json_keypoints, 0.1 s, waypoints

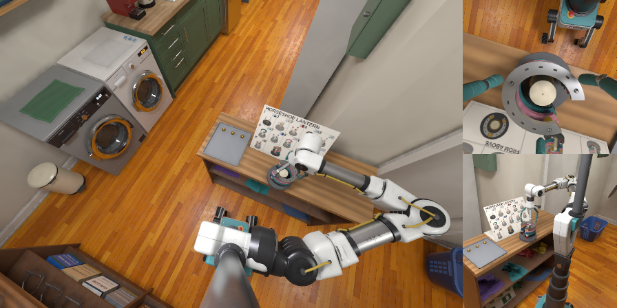R 419 -208 148, 0 0 -100, 39 92 0, 128, tips 0 -68 199, 61 36 200, -61 37 200. Base. Camera 58 6 1014, 40 11 -91, 25 -97 -1
{"arm": {"points": [419.3, -208.0, 268.5, 390.0, -275.5, 148.4, 448.0, -139.9, 148.6], "thumb": [0.0, -68.3, 199.4], "index": [61.2, 36.3, 199.7], "middle": [-60.9, 36.7, 199.8]}, "base": [0.0, 0.0, 0.000]}

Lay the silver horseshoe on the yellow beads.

{"arm": {"points": [419.2, -207.8, 286.4, 387.5, -280.6, 166.5, 449.8, -134.8, 166.4], "thumb": [0.0, -75.7, 199.4], "index": [64.9, 37.9, 199.6], "middle": [-65.7, 38.6, 199.8]}, "base": [-0.1, -0.5, 0.000]}
